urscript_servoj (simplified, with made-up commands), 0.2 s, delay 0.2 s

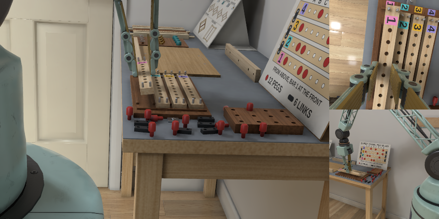R joints 13 43 104 -15 33 1, 780 -220 79, -1 -14 -99, -1 -99 14, 27. Torso joints 105. Camera -285 -147 327, 94 -12 -32, -10 -99 6
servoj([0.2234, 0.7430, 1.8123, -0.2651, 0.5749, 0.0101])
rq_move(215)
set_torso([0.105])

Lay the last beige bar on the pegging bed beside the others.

servoj([0.2121, 0.7646, 1.8226, -0.3268, 0.5461, 0.0788])
rq_move(255)
